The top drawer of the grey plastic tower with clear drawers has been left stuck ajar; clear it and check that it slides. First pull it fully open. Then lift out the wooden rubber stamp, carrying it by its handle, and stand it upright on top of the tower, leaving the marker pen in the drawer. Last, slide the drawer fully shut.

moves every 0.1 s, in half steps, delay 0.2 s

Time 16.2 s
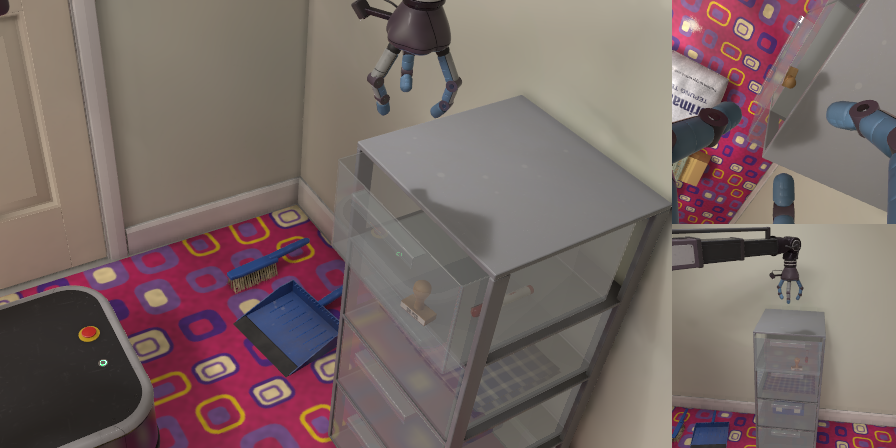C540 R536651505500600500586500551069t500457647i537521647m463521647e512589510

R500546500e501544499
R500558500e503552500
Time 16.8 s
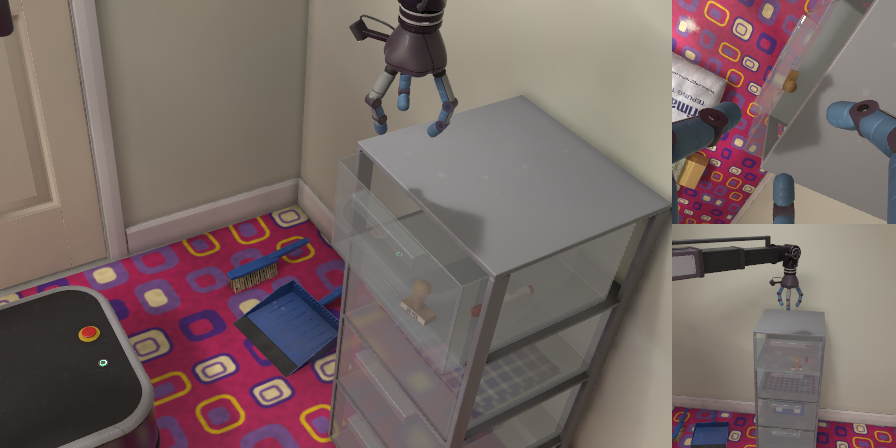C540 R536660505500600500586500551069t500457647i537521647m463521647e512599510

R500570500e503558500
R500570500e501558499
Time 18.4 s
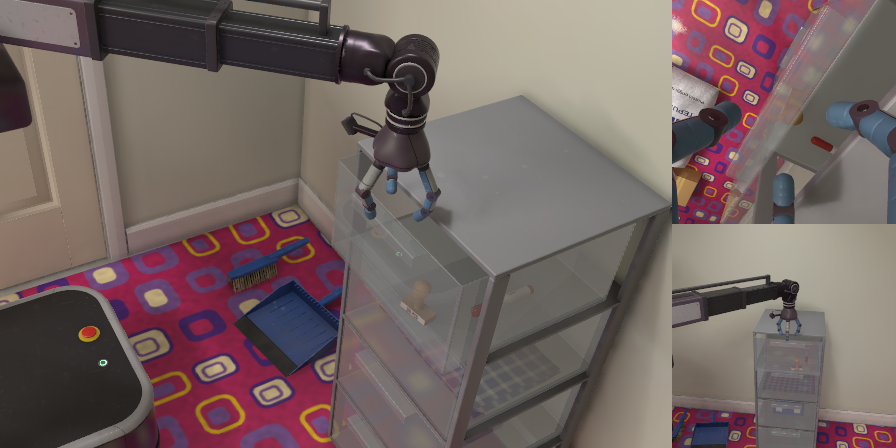C540 R536700505500600500586500551069t500457647i537521647m463521647e512639510

R500540500e503542500
R500524500e503524500
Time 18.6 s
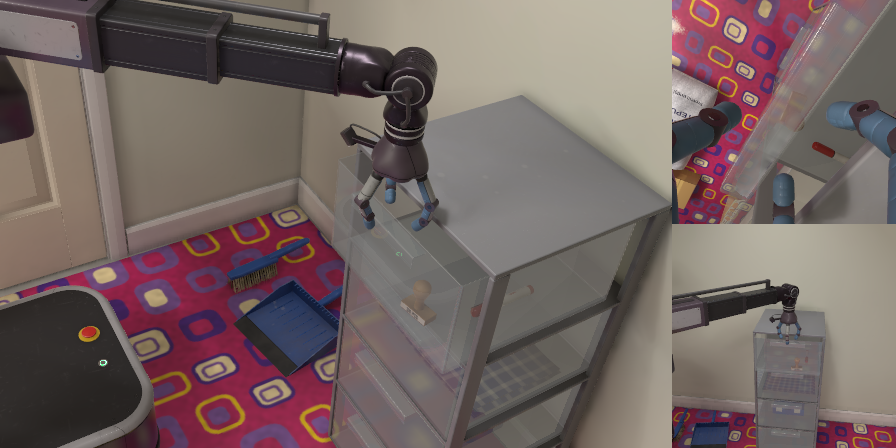C540 R536706505500600500586500551069t500457647i537521647m463521647e512646510

hold
hold
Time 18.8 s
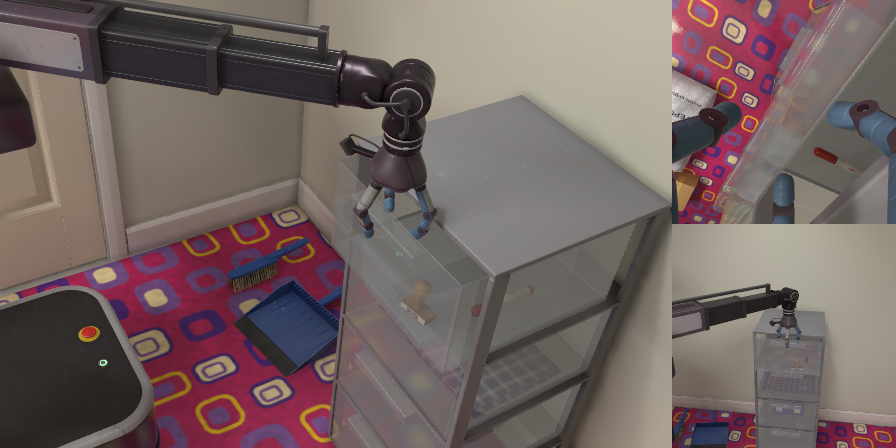C540 R536709505500600500586500551069t500457647i537521647m463521647e512648510

hold
Rt500504500i497499500m503499500
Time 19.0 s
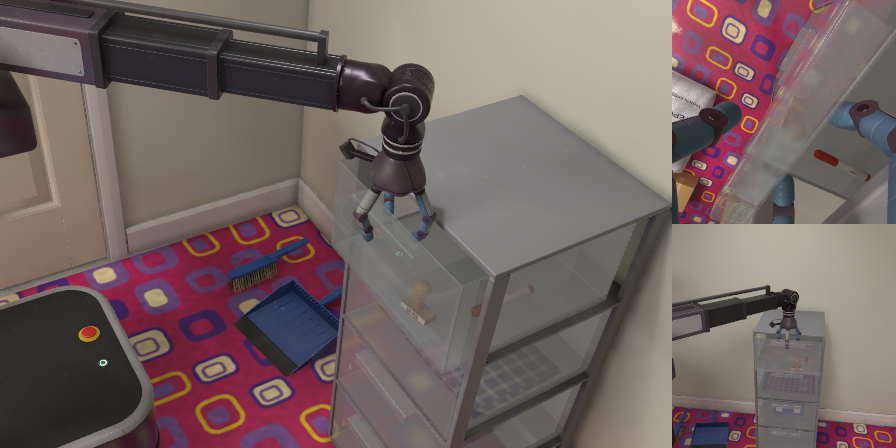C540 R536711505500600500586500551069t500457647i537521647m463521647e512649510

Rt500509500i492496500m508496500
Rt500512500i489494500m511494500
Rt500512500i489494500m511494500
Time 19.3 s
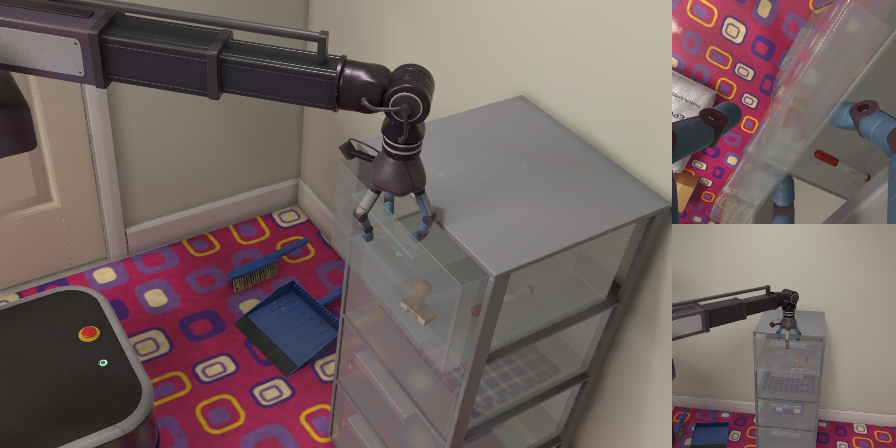C540 R536711505500600500586500551068t500458647i537521647m463521647e512649510

Rt500512500i489494500m511494500
Rt500503499i497498499m503498499
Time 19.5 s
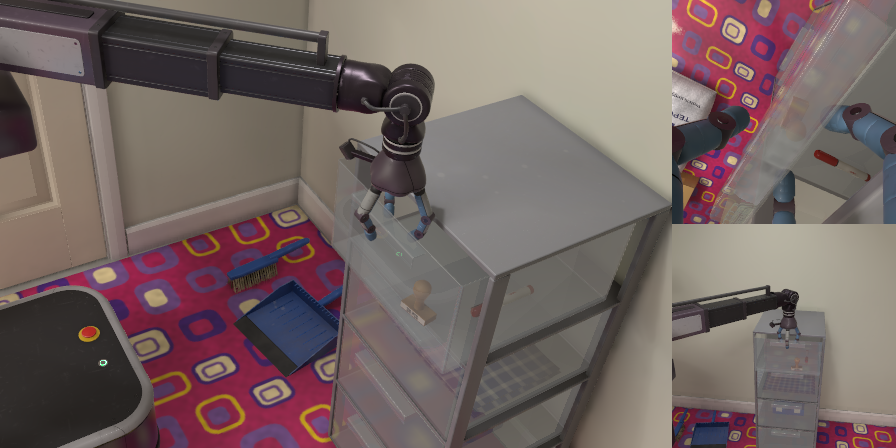C540 R536711505500600500586500551050t500468647i529517647m471517647e512649510

Rt500506497i492495496m508495496
Rt500511495i487490493m513491493
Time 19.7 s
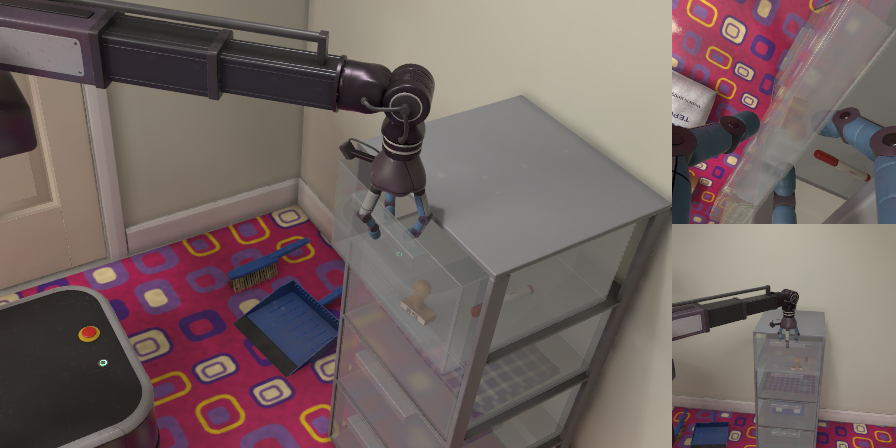C540 R536711505500600500586500551040t500473647i524515647m476515647e512649510

R497498500t500514494i484489492m516489492
R489498494t500514494i489490494m511490494
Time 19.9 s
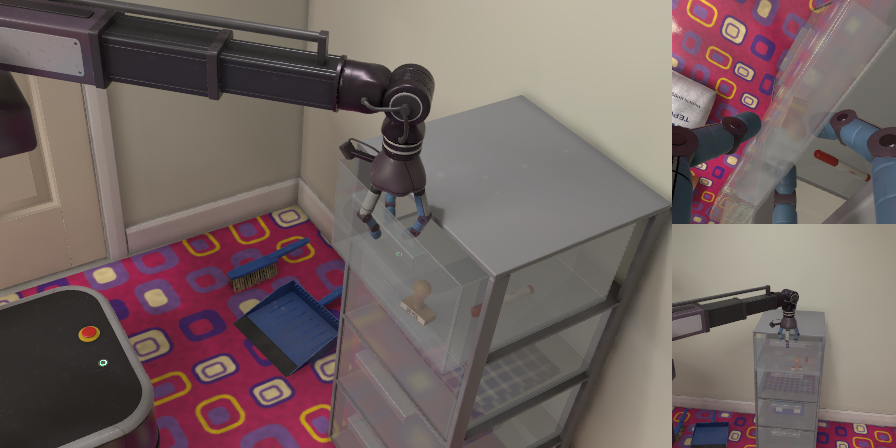C540 R536711505500600500586500551039t500473646i523515646m477515646e512649510

R476498487t500517493i491489495m509489495
R453500473i492488496m507488496
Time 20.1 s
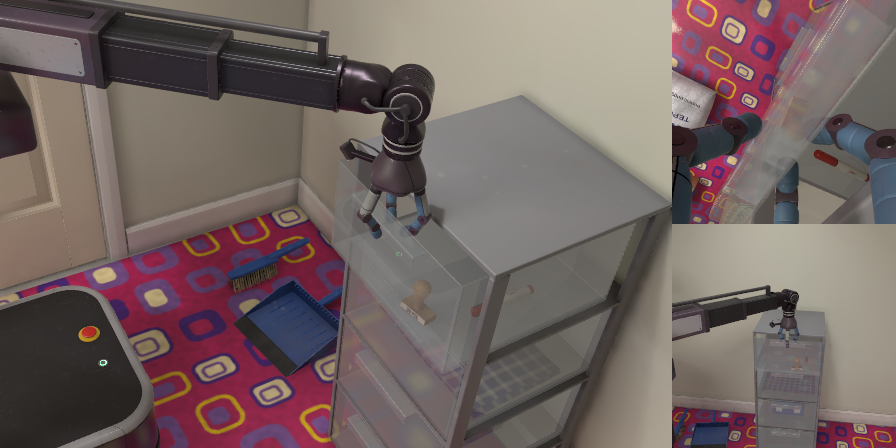C540 R536711505500600500586500551031t500473646i518514644m483513644e512649510

R432500460t500517493i493487495
R409500448
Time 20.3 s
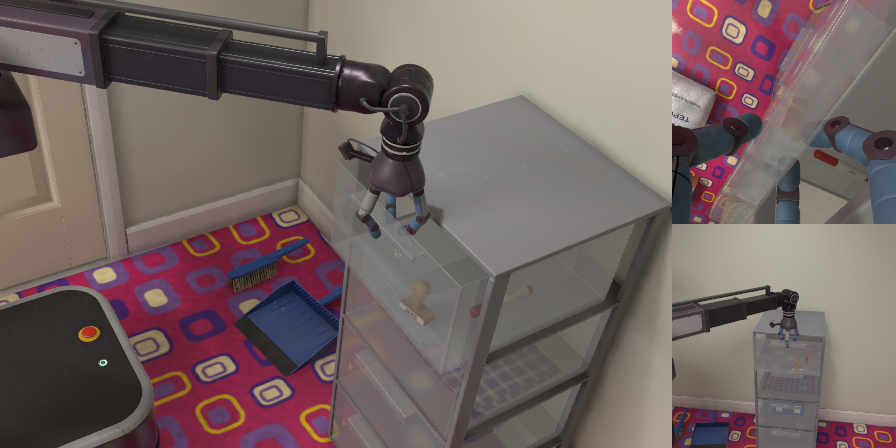C540 R535711505501600500586500551030t500474646i517514644m484513644e511649510

R396500439t500516494i494486495m506486495
R389500435
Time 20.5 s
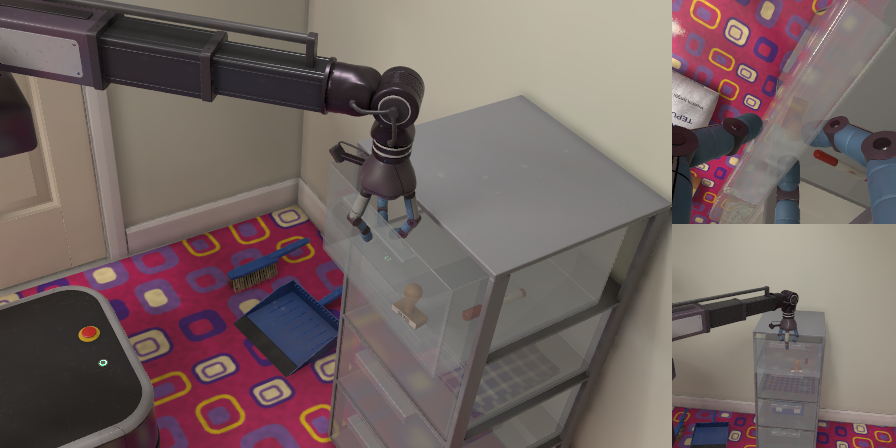C540 R531711502501600500586499551029t500474646i516513644m484513644e506649507

R389498435
R389500435i494486495m505486495
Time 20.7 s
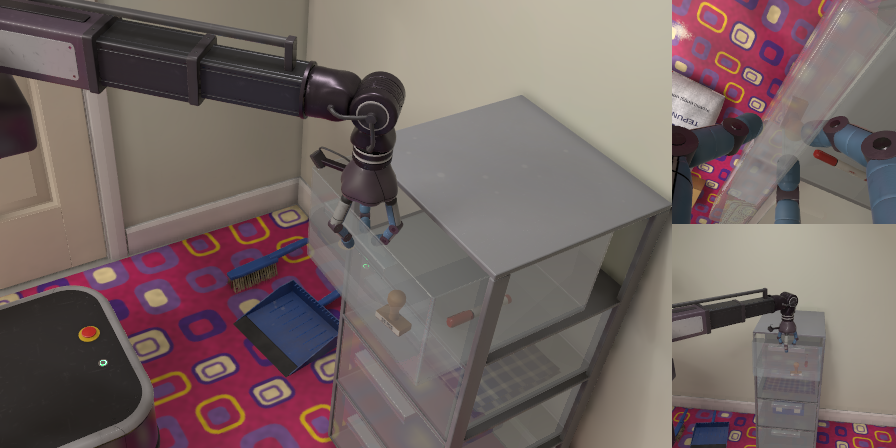C540 R523711497501600500586499551029t500474646i516513644m484513644e498649503

R390500436
R389500435i495486496m504486496
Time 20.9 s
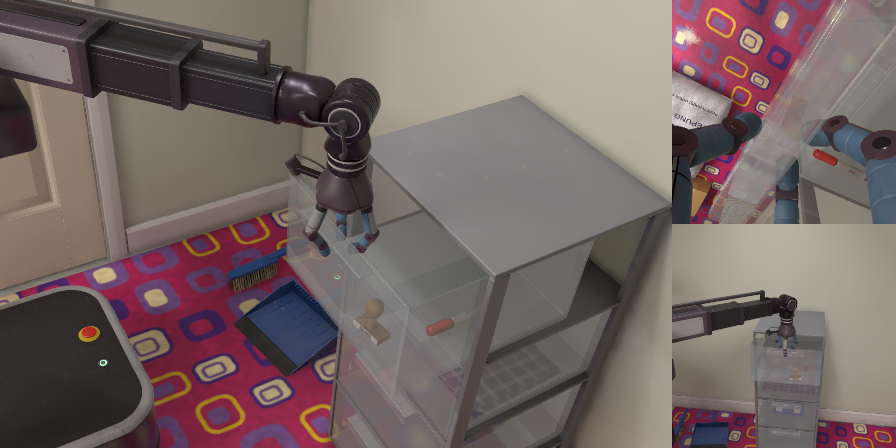C540 R513711492501600500586499551029t500473646i517513644m484512644e489649499

R394500438
R405500444
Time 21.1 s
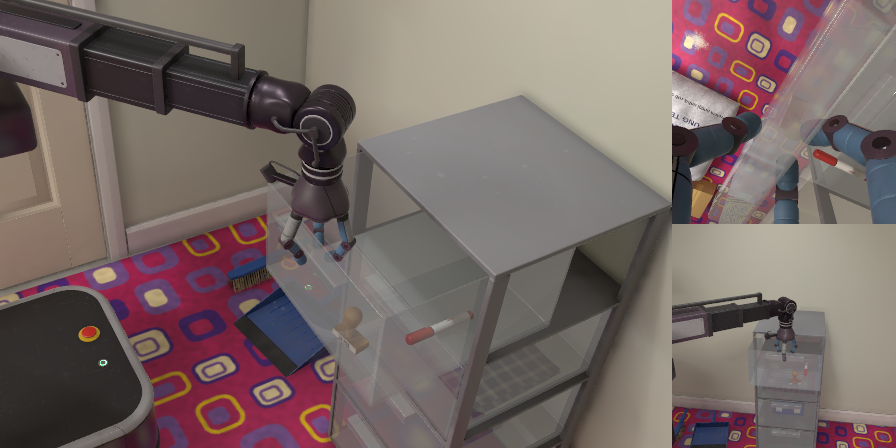C540 R502711485501600500586499551029t500473646i517512644m484512644e476649493

R423500454t500518493i496486496m503486496
R447500467
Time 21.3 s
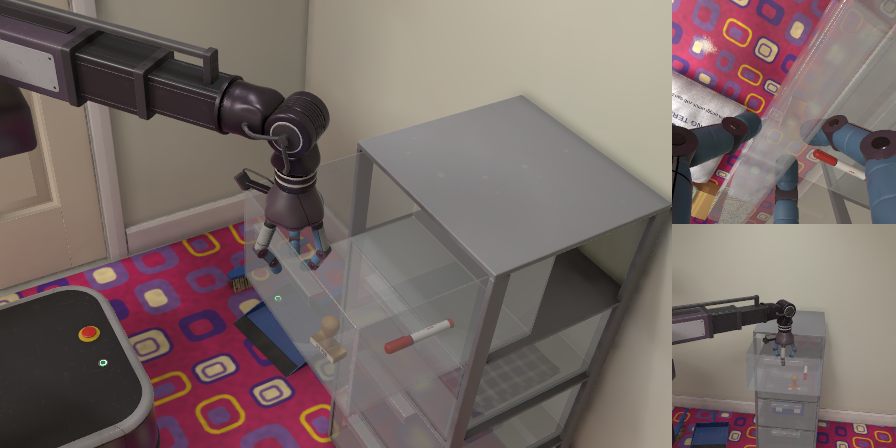C540 R493711479501600500586499551029t500473647i517512645m484512644e468649489

R465500478i497486495m502486496
R478500485
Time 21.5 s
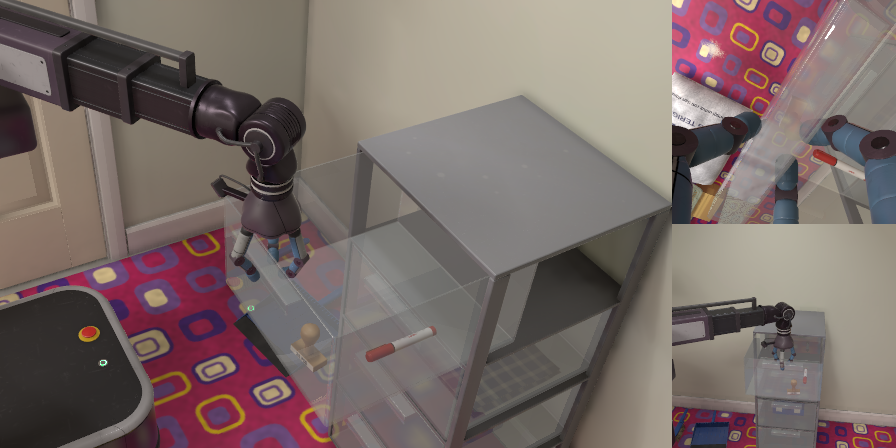C540 R486711476501600500586499551029t500473647i517512645m483512644e463649486

R483500488
R486500491
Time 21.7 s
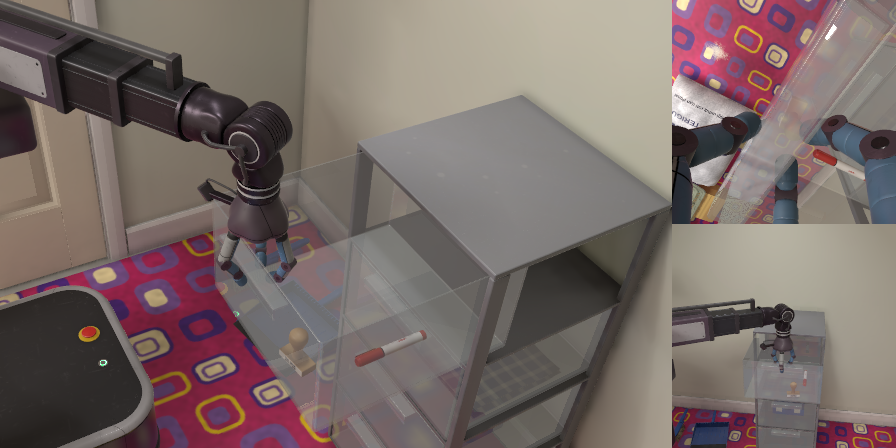C540 R484711474501600500586499551029t500473647i517512644m483512644e461649485

R489500491
hold
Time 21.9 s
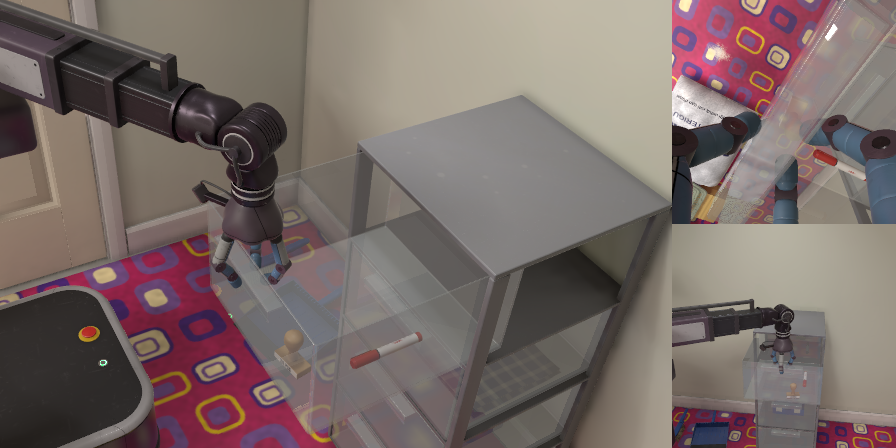C540 R482711473500600500586500551029t500473647i517512644m483512644e460649485

hold
Rt500518492i497484496
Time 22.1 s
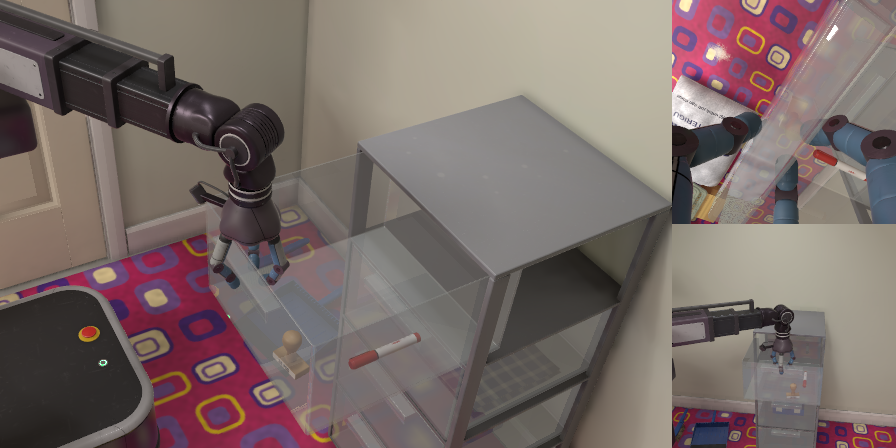C540 R482711473501600500586499551030t500473646i517513644m483512644e459649485

R494498497
R493498496
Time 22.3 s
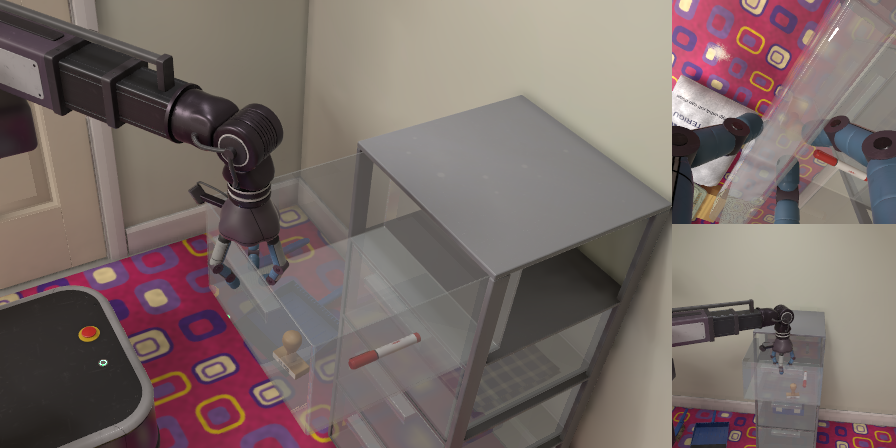C540 R482711473501600500586499551030t500474646i517514644m483513644e459649485

Rt500512495i497489497m502490497
R497500497t500503499i499496499m501497499
R500500500t500499500i501500500m500499500
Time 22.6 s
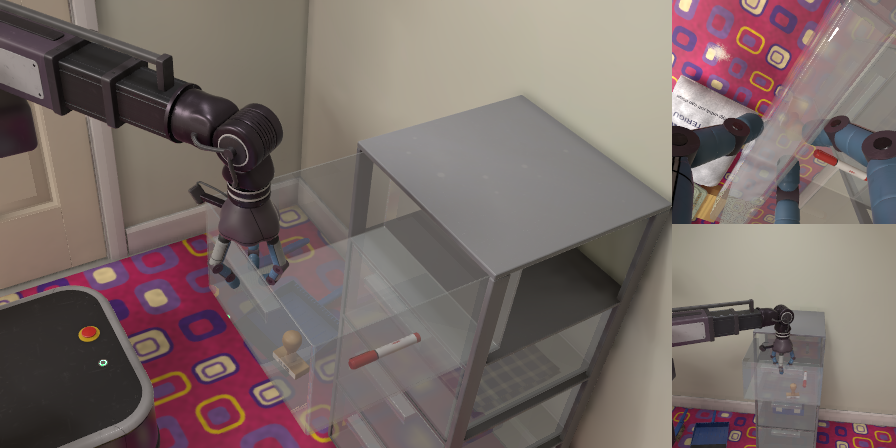C540 R482710473501600500586499551030t500475646i517514645m483514645e459649485

Rt500498500m499499500
Rt500497500i502499500m497499500
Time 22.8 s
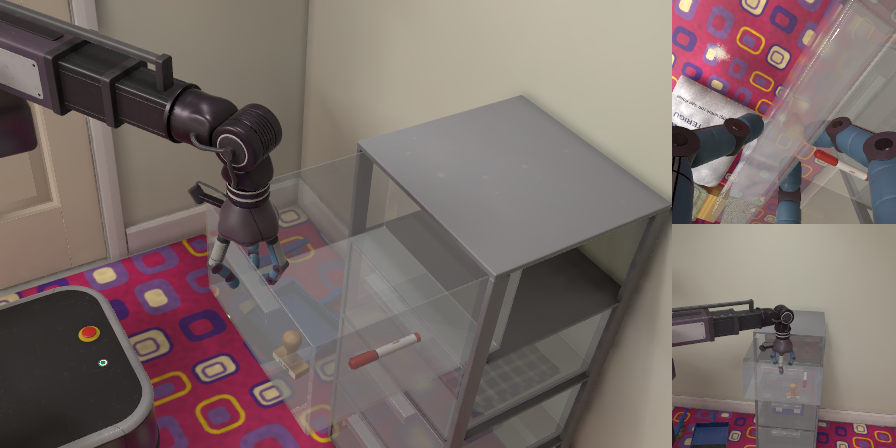C540 R481710473501600500586499551032t500474646i517516645m483516645e459649484

Rt500497500i503499500
R501500499t500494500i508501500m491501500
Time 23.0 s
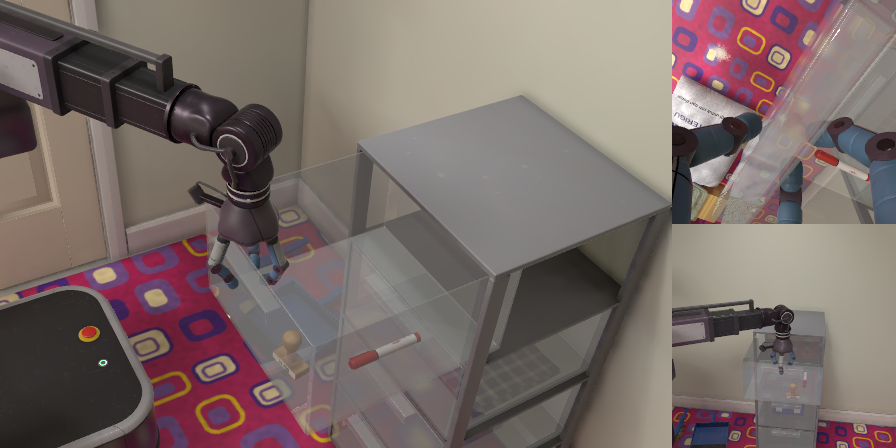C540 R481711473501600500586499551034t500473646i518517645m483517645e459649485

Rt500491500i515504501m485504501
Ri516504502m483504502
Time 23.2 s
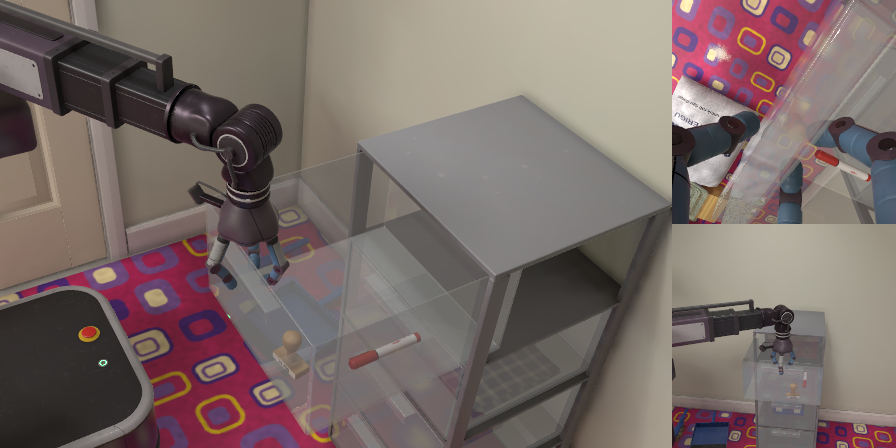C540 R481711473501600500586499551037t500471646i519517645m482517644e459649485

Ri515502501m485502501
Ri504500501m496500501
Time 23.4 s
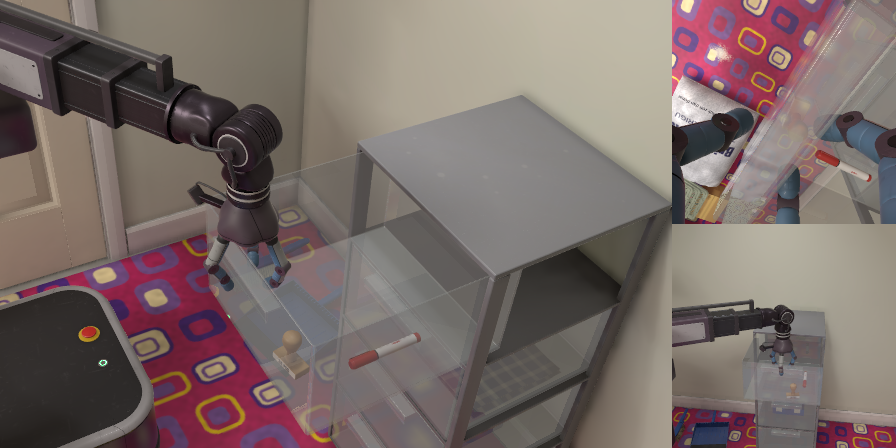C540 R481711472500600500586500551052t500465646i528519645m473519645e459649484

R501500501i499499500m501499500
R503500503i496499500m503499500
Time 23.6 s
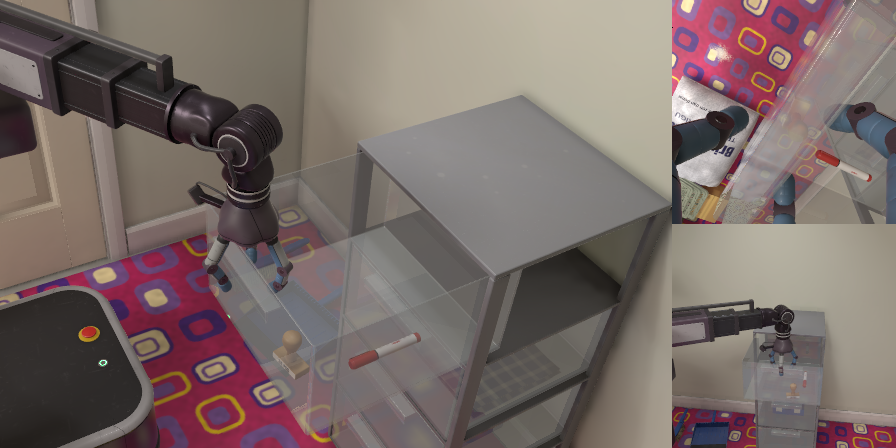C540 R481711472500600500586500551064t500463646i536520646m464520646e459649484

Rm502499500
hold
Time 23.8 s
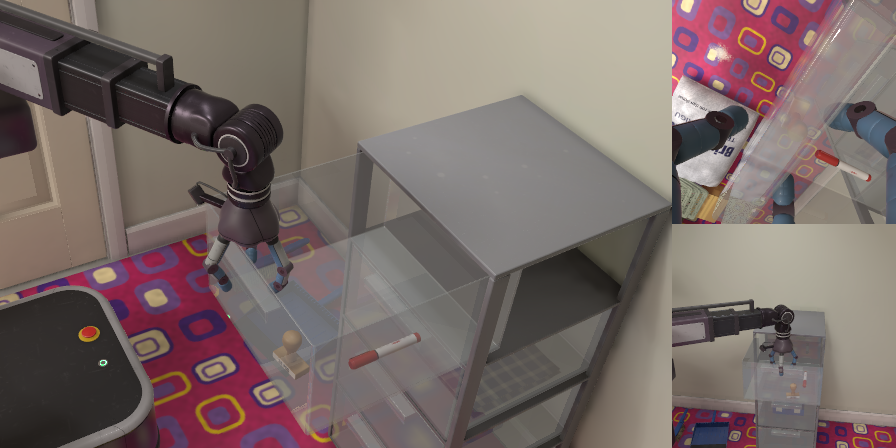C540 R481711473500600500586500551062t500463646i534520646m466520646e459649485

hold
hold
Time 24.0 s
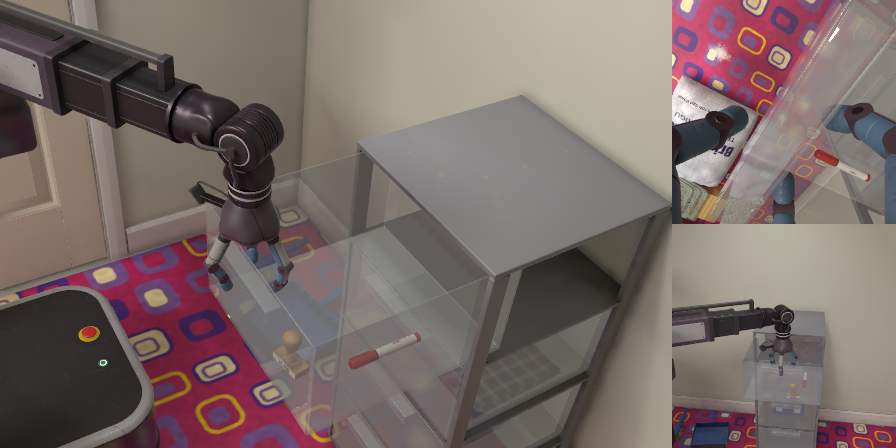C540 R482710473500600500586500551060t500463646i533519646m467519646e460649485

R500494500e503494500
R500480500e503480500
R500460500e503462500
R500446500e503448500
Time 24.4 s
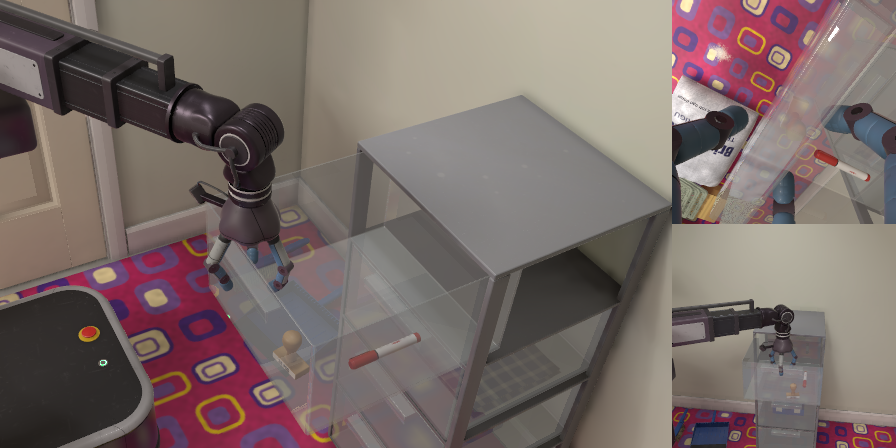C540 R482710473500600500586500551060t500463646i533519646m467519646e460648485

R500444500e503444500
R500454500e503454500
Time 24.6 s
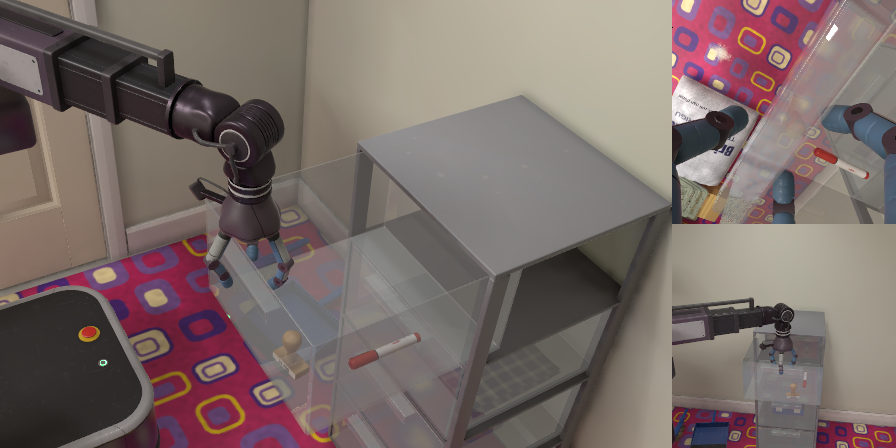C540 R482707473500600500586500551060t500463646i533519646m467519646e460644485

R500472500e503472500
hold
